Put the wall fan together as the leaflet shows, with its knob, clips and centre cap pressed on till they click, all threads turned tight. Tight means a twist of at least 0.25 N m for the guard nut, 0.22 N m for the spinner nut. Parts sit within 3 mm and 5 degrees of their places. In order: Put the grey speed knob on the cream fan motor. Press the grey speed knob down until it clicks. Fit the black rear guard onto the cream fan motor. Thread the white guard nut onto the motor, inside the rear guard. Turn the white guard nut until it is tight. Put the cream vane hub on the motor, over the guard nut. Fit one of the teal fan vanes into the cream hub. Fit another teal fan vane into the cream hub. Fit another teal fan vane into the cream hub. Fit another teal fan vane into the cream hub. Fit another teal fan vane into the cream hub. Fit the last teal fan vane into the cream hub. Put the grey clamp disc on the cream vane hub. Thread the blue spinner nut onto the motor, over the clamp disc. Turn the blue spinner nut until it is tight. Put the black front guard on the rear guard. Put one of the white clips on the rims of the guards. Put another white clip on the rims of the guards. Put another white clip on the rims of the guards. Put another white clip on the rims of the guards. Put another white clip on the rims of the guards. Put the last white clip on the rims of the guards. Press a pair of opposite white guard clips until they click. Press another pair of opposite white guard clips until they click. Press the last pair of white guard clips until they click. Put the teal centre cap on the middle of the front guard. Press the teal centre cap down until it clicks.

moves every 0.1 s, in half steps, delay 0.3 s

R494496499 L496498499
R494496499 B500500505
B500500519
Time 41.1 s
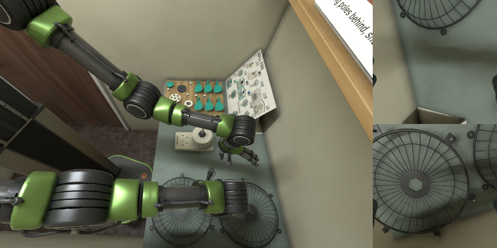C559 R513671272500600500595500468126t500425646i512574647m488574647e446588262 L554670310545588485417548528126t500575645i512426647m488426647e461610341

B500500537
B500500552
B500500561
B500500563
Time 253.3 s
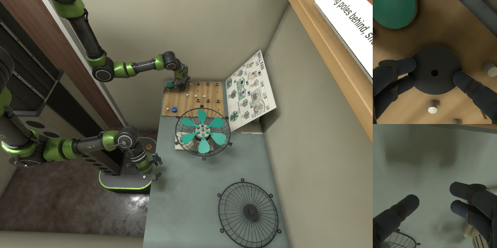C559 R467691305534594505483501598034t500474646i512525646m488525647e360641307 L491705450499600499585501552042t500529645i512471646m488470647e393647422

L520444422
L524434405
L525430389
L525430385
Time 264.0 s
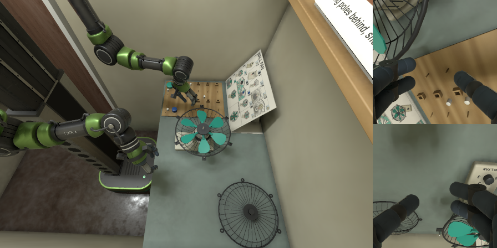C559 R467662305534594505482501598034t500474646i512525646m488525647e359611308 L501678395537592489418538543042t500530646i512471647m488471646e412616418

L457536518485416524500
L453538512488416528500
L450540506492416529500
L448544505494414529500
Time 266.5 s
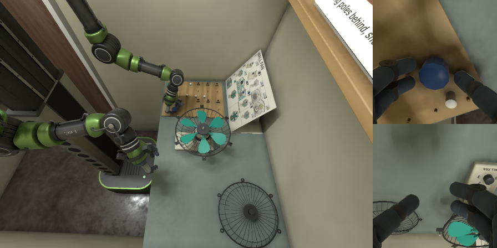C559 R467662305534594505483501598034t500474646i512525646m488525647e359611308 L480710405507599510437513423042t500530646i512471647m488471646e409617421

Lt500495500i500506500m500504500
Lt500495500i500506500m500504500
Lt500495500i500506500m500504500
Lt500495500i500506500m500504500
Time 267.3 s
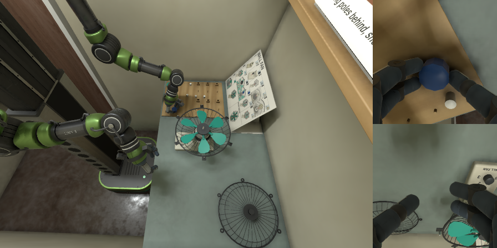C559 R467662305534594505483501598034t500474646i512525646m488525647e360611308 L480710405508599510437513423027t500523646i512479648m488478646e409617421

Lt500488497i500509498m500504499
Lt500489497i500510497m500506498
L499486497500496500500t500489496i500511496m500507497
L503464490500490500500
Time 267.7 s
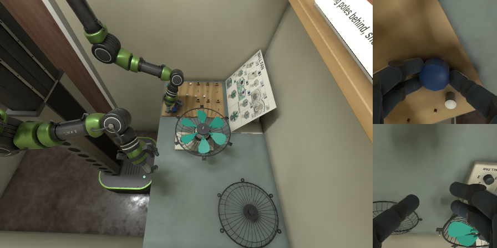C559 R467662305534594505483501598034t500474646i512525646m488525647e360611308 L480710405507599510437513423025t500521645i512479647m488479647e409617421

L508446480500480500500i500511497m500507498
L514436469500470500500
L517432459500462500500
L519430454500456500500
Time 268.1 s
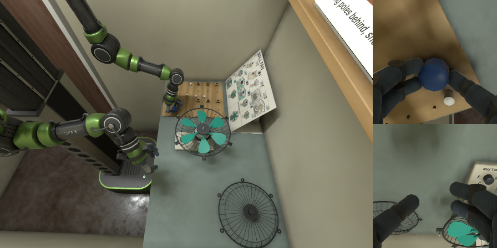C559 R467662305534594505483501598034t500474646i512525646m488525647e360611308 L481706403507599510441512420025t500521645i512479647m488479646e408617421

L522428453500454500500
L525422452500452500500
L527416451498454499500
L530410450498454499500
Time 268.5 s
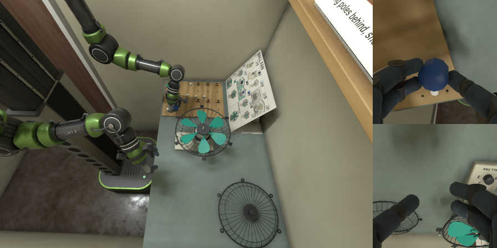C559 R467662305534594505483501598034t500474646i512525646m488525647e360611308 L484695397504599512460513409025t500521645i512479647m488479646e406617421

L533410449498454499500
L537414449500452500500
L541426447500452500500
L544440444500454500500
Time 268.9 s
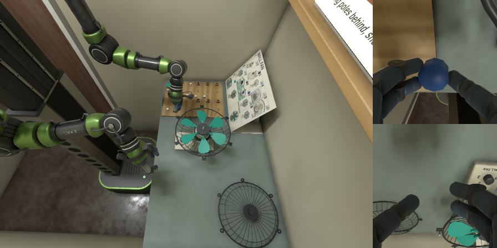C559 R467662305534594505483501598034t500474646i512525646m488525647e360611308 L489682389501599513485513402025t500521645i512479647m488479646e407617420

L544458441500454500500
L546470441498454499500
L547480439498454499500
L548482437498454499500
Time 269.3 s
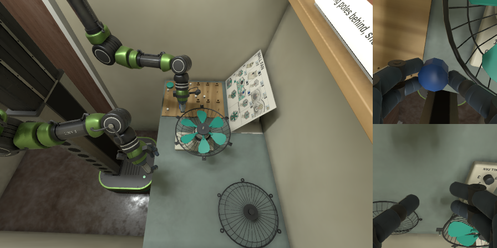C559 R467662305534594505483501598034t500474646i512525646m488525647e360611308 L496671380498599513511513401025t500521645i512479647m488479646e413616417

L551482436500454500500
L554476433500452500500
L557472433499452497500
L557470433499454497500i500512496m500508497
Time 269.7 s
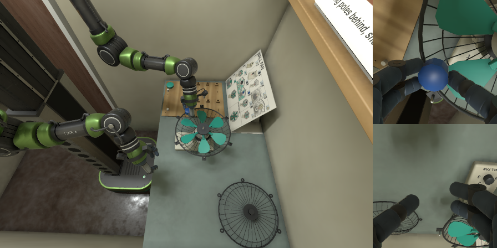C559 R467662305534594505483501598034t500474646i512525646m488525647e359611308 L504668370494599512536513407025t500521645i512479647m488479646e421614413

L556476434499454497500
L551484436498456499500i500513496m500509497
L543494443498458499500t500490497i500511497m500507498
L533504454498466499500t500488497i500512497m500508498
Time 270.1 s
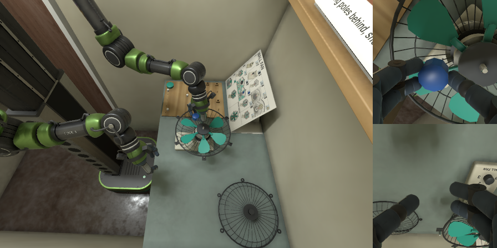C559 R467662305534594505483501598034t500474646i512525646m488525647e359611307 L513665359491599510558513420025t500521645i512479647m488479646e430610406

L521506468501476498500t500487496i500513496m500509498
L510504485501486498500t500490497i500511497m500507498
L503500495
hold
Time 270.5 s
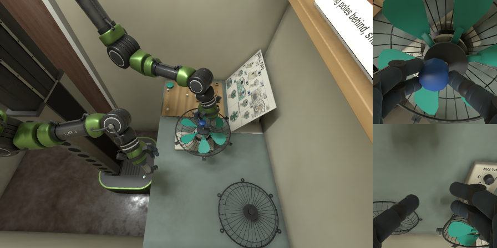C559 R467662305534594505483501598034t500474646i512525646m488525647e359611307 L520665351489599508573513433024t500521645i512480647m488479646e437606400

hold
hold
hold
L499500502
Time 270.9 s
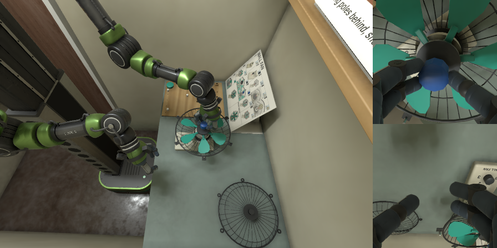C559 R467662305534594505483501598034t500474646i512525646m488525647e359611307 L520665350490599508576513436025t500521645i512479647m488479646e437606400

L499504502
L497508501503500499500
L497510501
L497508501
L497506501
L497504501
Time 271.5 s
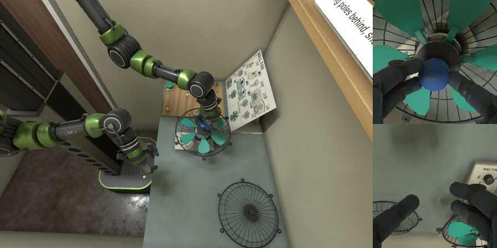C559 R467662305534594505483501598034t500474646i512525646m488525647e359611307 L520666350490599509576513436025t500521645i512479647m488479646e437605399

L497504501
L499504502
L499506502
L499506502
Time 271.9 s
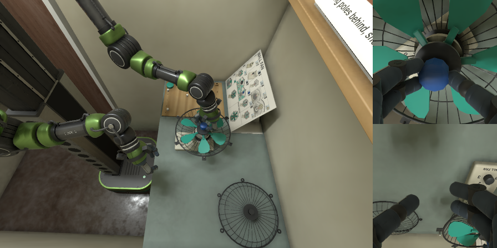C559 R467662305534594505483501598034t500474646i512525646m488525647e359611307 L520667350490599509576513436025t500521645i512479647m488479646e437605399

L497506501
L497506501
L497506501
hold
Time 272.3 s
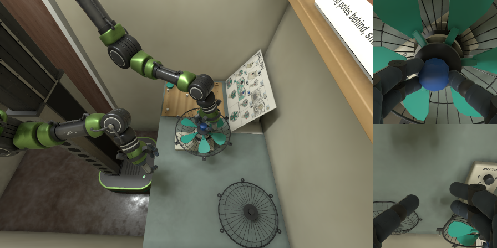C559 R467662305534594505483501598034t500474646i512525646m488525647e359611307 L520668350490599509576513436025t500521645i512479647m488479646e438605399

hold
hold
L497498501500522500500
L497498501499550502500
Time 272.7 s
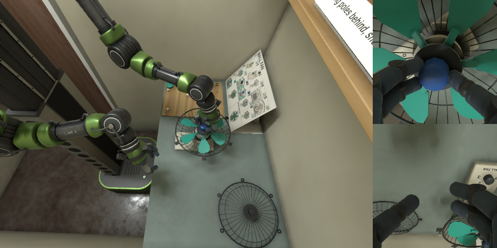C559 R467662305534594505482501598034t500474646i512525646m488525647e359611307 L520669350490599509576513436025t500521645i512479647m488479646e438605399

L496498500501584503500
L496498500499612502500
L495498502500628500500
L495498502498636499500t500488496i500512496m500508497
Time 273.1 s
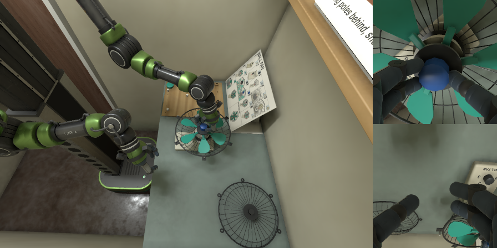C559 R467662305534594505483501598034t500474646i512525646m488525647e359611307 L520669350491599511560514421025t500521645i512480647m488479646e439605399

L495498502498640499500t500486495i500513495m500509497
L495498502497640501500t500485495i500514495m500510497
L495498502499640502500
L494498504499640502500
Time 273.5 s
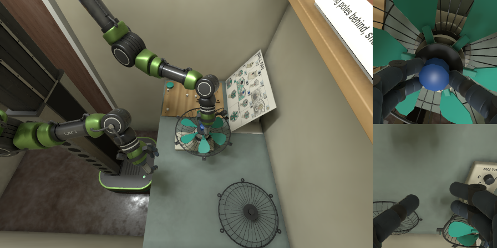C559 R467662305534594505483501598034t500474646i512525646m488525647e359611307 L520669350502599515493515401024t500521645i512480647m488480646e444602399

L495498504499640502500
L495498504499640502500
L495498504501640503500t500488496i500512496m500508498
L497498505502640501500t500486495i500513495m500509497
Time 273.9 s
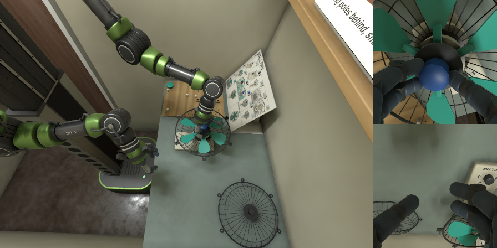C559 R467662305534594505483501598034t500474646i512525646m488525647e359611307 L520670350511599509426515435024t500521645i512480647m488480646e450596395

L497498505502640501500t500485495i500514495m500510497
L498498504502640501500
L498498504502640501500
L500498504502642501500
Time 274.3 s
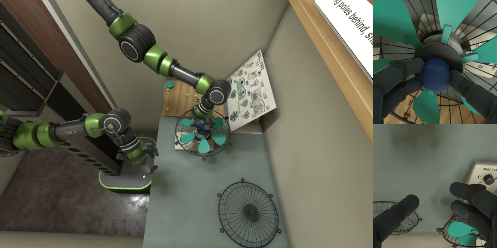C559 R467662305534594505483501598034t500474646i512525646m488525647e359611307 L519670350515599499401515505024t500521645i512480647m488480646e455590390

L500498504502642501500
L501498503500642500500
L501498503500640500500t500488496i500512496m500509497
L501498503501640498500t500486496i500513496
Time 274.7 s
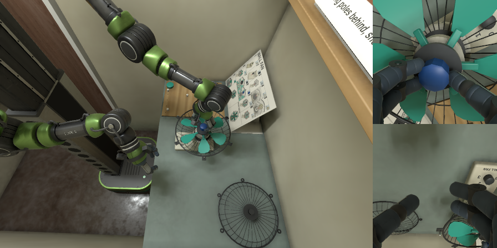C559 R467662305534594505482501598034t500474646i512525646m488525647e359611307 L520670351509599489433514573024t500521645i512480647m488480646e455589387

L502498501501640498500t500485495i500514495m500510496
L500498500501642498500m500510497
L500498500501642498500
L500498500501642498500
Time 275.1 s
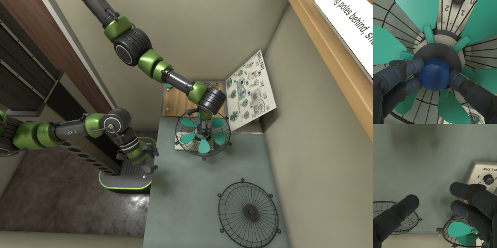C559 R467662305534594505482501598034t500474646i512525646m488525647e359611308 L520670351499599485504515599024t500521645i512480647m488480646e449594388

L500498500499640497500
L499498497499640497500
L499498497499640497500
L498498499498638499500
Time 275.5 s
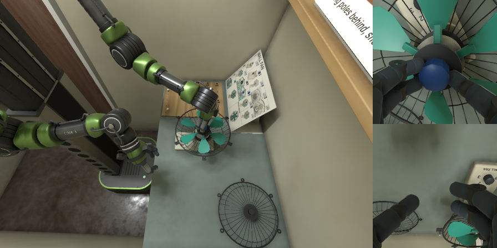C559 R467662305534594505482501598034t500474646i512525646m488525647e359611308 L520670351489599491572514568024t500521645i512480647m488480646e442600392

L498498499498626499500
L498498499496606498500
L498498499496572498500
hold
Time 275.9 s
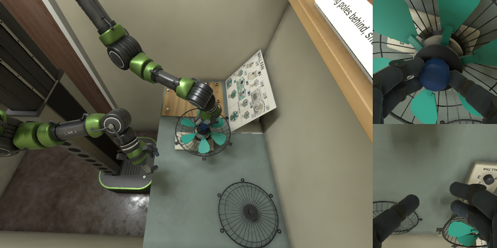C559 R467662305534594505483501598034t500474646i512525646m488525647e359611307 L520670350485599501599515499024t500521645i512480647m488480646e438604396

hold
Lt500488496i500512496m500509497
Lt500490497i500510497m500507498
hold
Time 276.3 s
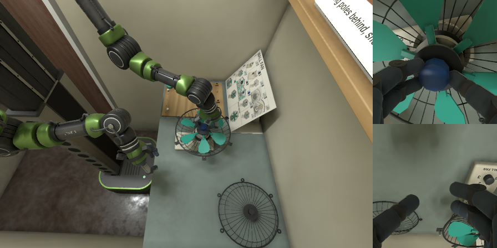C559 R467662305534594505483501598034t500474646i512525646m488525647e359611307 L520670350487599505594514469024t500521645i512480647m488480646e437605398

Lt500495499i500505499m500504499
L497498501500498500500t500499500i500501500m500501500
L497498501500484500500t500501500i500499500m500499500
L498498504499462497500t500503500i500498500m500498500
L498498504499432497500t500504500i500496500m500496500
L498498504499402497500t500506500i500493499m500494500
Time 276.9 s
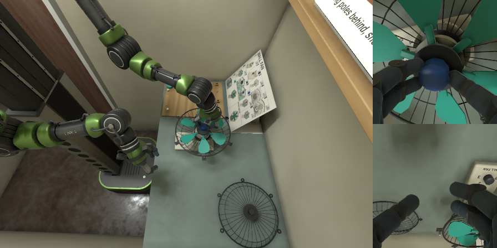C559 R467662305534594505483501598034t500474646i512525646m488525647e359611307 L520670350487599504594514469026t500522646i512479647m488479646e437605398

L496498503501380498500t500504500
L498498504501368498500i500497499m500497500
L497498505501362498500i500499500
L500498504501360498500
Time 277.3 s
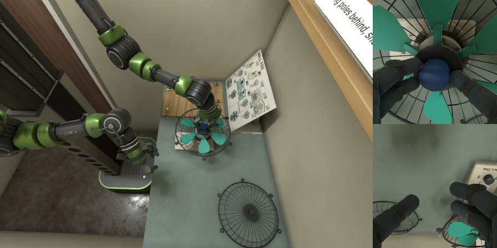C559 R467662305534594505483501598034t500474646i512525646m488525647e359611307 L520670350487599499599513507037t500528646i512474647m488474646e438604396

L498498504503360499500
L498496504503360499500
L495496504502360501500
L495496504502360501500
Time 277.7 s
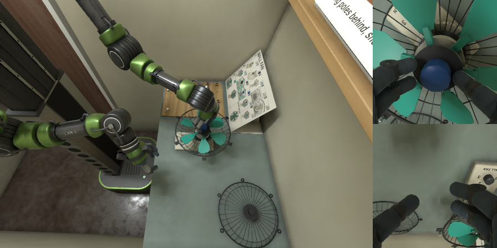C559 R467662305534594505483501598034t500474646i512525646m488525647e359611307 L520670350491599490567513573040t500529646i512472647m488472646e443599391

L495498504502362501500
L496498503502362501500
L495498502502362501500
L495496502502360501500
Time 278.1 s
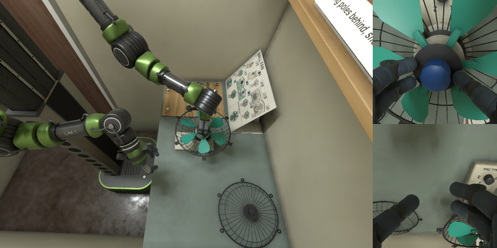C559 R467662305534594505483501598034t500474646i512525646m488525647e359611307 L520670350501599487497513599040t500529646i512472647m488472646e450592387

L494496504502360501500
L495496502499360502500
L495498502499360502500
L497498501499360502500
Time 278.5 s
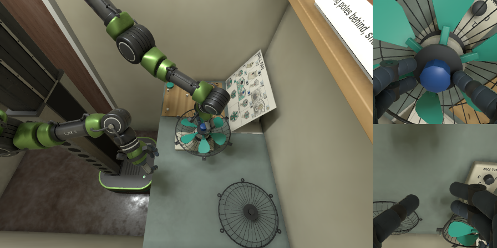C559 R467662305534594505483501598034t500474646i512525646m488525647e359611307 L520670350510599491429513569040t500529646i512472647m488472646e456587387

L497498501499360502500
L497498501499360502500
L498498499499360502500
L496498498498360499500
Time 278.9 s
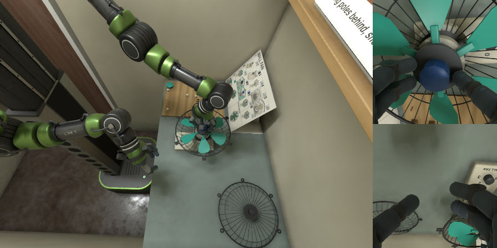C559 R467662305534594505482501598034t500474646i512525646m488525647e359611307 L520670350513599501401513499040t500529646i512472647m488472646e456589390

L498498499498360499500
L497498501498360499500
L497498501497360501500
L499498502498362499500
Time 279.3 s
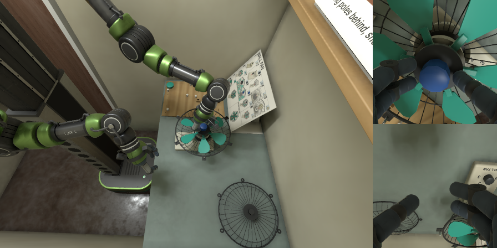C559 R467662305534594505482501598034t500474646i512525646m488525647e359611307 L520670350509599510430514430040t500529646i512472647m488472646e450596396

L500498500498362499500
L500498500498362499500
L500498500496368498500
L500498500497382496500
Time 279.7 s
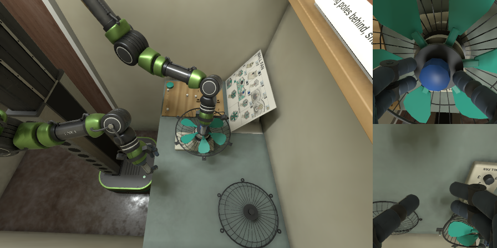C559 R467662305534594505482501598034t500474646i512525646m488525647e359611307 L520669350499599514499514401040t500529646i512472647m488472646e443602399

L501498498499410497500
L499498497499446497500
hold
hold
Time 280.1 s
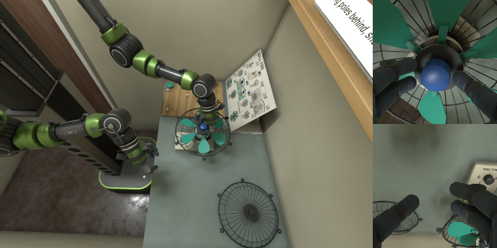C559 R467662305534594505483501598034t500474646i512525646m488525647e359611307 L520670350491599510563513424040t500529646i512472647m488472646e438605400

hold
hold
Lt500495500i500504500m500504500
Lt500494500i500505500m500505500
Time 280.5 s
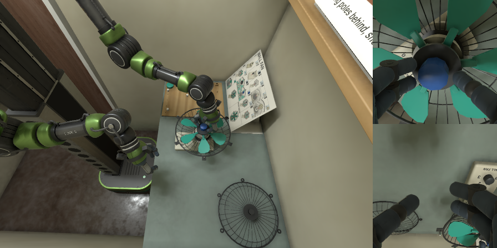C559 R467662305534594505483501598034t500474646i512525646m488525647e359611307 L520669350490599508575512435040t500529646i512472647m488472646e437605400

Lt500494500i500505500
Lt500494500i500505500m500505500
Lt500499500i500505500m500505500
Li500501499
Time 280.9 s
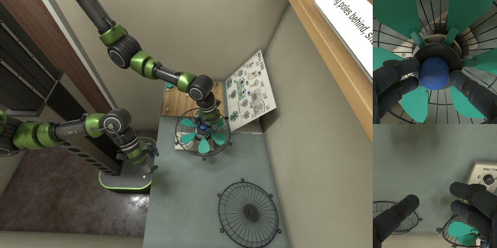C559 R467662305534594505483501598034t500474646i512525646m488525647e359611307 L520669350490599508575512435030t500523646i512476647m488477646e437605400

Lt500493498i500504499m500503499
Lt500487495i500508497m500507497
L499498502500504500500t500482493i500512496m500510496
L497498501500522500500
L496498503500546500500t500485495m500510497
L495498502500582500500
L495498502500610500500
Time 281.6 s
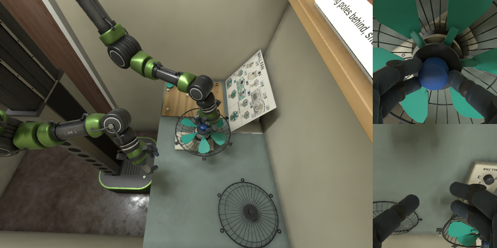C559 R467662305534594505483501598034t500474646i512525646m488525647e359611307 L520670350490599508574513434026t500521645i512478646m488479646e437605400

L495498502500628500500
L495498502499636502500
L494498504499640502500
L495498504499642502500
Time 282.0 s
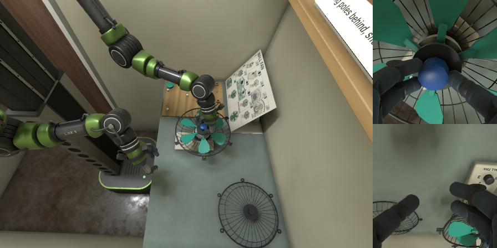C559 R467662305534594505483501598034t500474646i512525646m488525647e359611307 L520670350495599512539513409026t500521645i512478646m488479646e440604400

L495498504497642501500
L495498504499642502500
L495498504499642502500
L497498505501642503500
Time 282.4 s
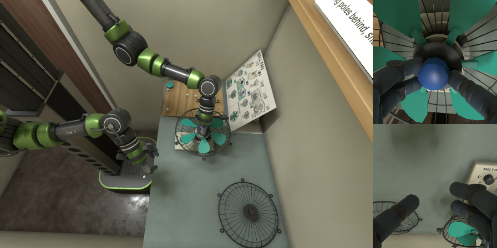C559 R467662305534594505483501598034t500474646i512525646m488525647e359611307 L519670350505599513465514407025t500521645i512478646m488479646e447599397

L497498505501640503500
L500498504501640503500
L500498504501640503500
L500496504502642501500
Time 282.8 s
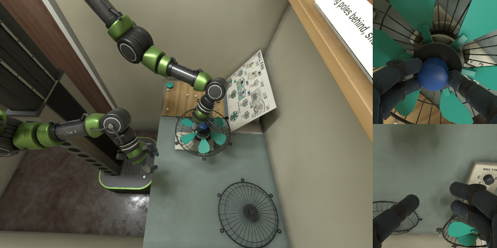C559 R467662305534594505482501598034t500474646i512525646m488525647e359611308 L519670350513599506410514459025t500521645i512478646m488479646e454592393

L500498504502642501500
L501498503502642501500
L501498503502642501500
L502498501503642499500
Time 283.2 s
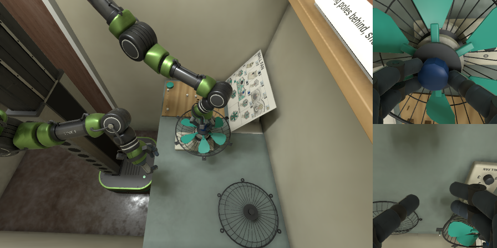C559 R467662305534594505482501598034t500474646i512525646m488525647e359611308 L519670351512599495407513533025t500521645i512478646m488479646e457587388

L502498501501642498500
L500498500501642498500
L500498500501642498500
L501498498502642496500
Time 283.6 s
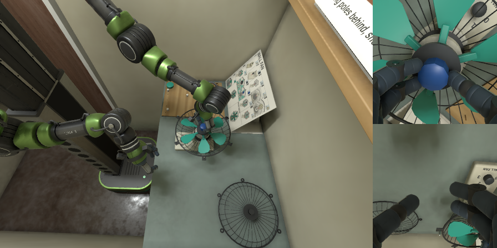C559 R467662305534594505482501598034t500474646i512525646m488525647e359611308 L520670351505599488457513589025t500521645i512478646m488479646e453590387

L499498497502642496500
L499498497502642496500
L499498497501642498500
L497498496501642498500
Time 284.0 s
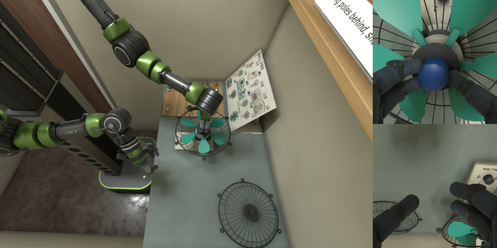C559 R467662305534594505482501598034t500474646i512525646m488525647e359611307 L520670351495599487531514594025t500521645i512478646m488479646e446597390

L497498496499642497500
L496498498499638497500
L496498498499626497500
L496498498497608496500
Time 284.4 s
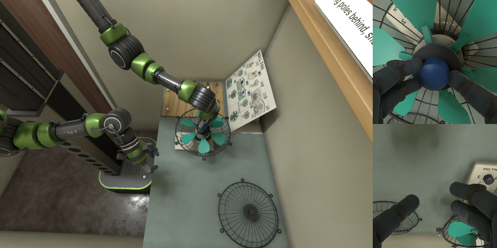C559 R467662305534594505483501598034t500474646i512525646m488525647e359611307 L521670350487599494588514545026t500522645i512479646m488479646e440603394

L497498501496574498500
L497498501
L497498501498516499500
hold
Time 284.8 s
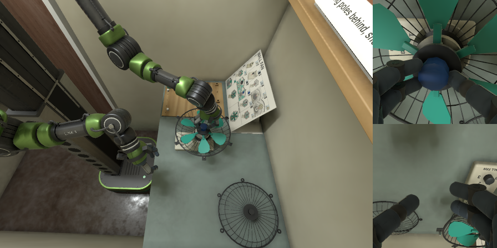C559 R467662305534594505483501598034t500474646i512525646m488525647e359611307 L520670350487599503597513480025t500522645i512478646m488479646e437605398

hold
hold
L496498503500498500500t500492498i500506499m500505499
L496498503500492500500t500501500i500501500m500501500
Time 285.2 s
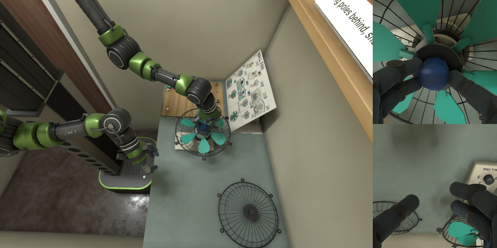C559 R467662305534594505483501598034t500474646i512525646m488525647e359611307 L520670350488599504594512469025t500521645i512478646m488479646e437605398

L496498503500474500500t500501500i500499500m500499500
L498498504500450500500t500502500i500497500m500497500
L497498505500418500500t500503500i500496500m500496500
L497498505500390500500t500505500i500495500m500495500
L498498504500372500500i500497500
